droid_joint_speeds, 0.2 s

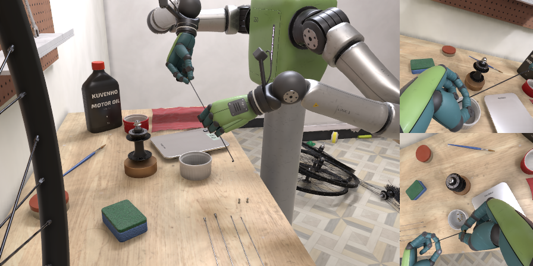R joints 89 13 -78 107 76 -77 155, 440 164 247, -12 83 -55, 57 -40 -72, 0, tips 15 40 124, 16 55 126, 7 43 72, -10 41 64, -21 40 58. L joints -21 55 25 128 83 -52 41, 426 285 159, 11 -76 -64, -99 -14 -1, 0, tips 18 -39 106, 19 -51 108, 7 -44 68, -10 -42 60, -22 -40 54. Camera 743 1043 469, -33 -86 -38, -93 36 0

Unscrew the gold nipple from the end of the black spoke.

[-0.11, 0.40, -0.35, 0.65, -1.46, 0.95, -1.02, 1.00, 0.000, 0.000, 0.000, 0.000, 0.000, 0.000, 0.000, 0.000, 0.000, 0.000, 0.000, 0.000, 0.000, 0.000, 0.000, 0.00, 0.00, 0.00, -0.01, 0.01, 0.00, -0.02, 1.00, 0.000, 0.000, 0.000, 0.000, 0.000, 0.000, 0.000, 0.000, 0.000, 0.000, 0.000, 0.000, 0.000, 0.000, 0.000]
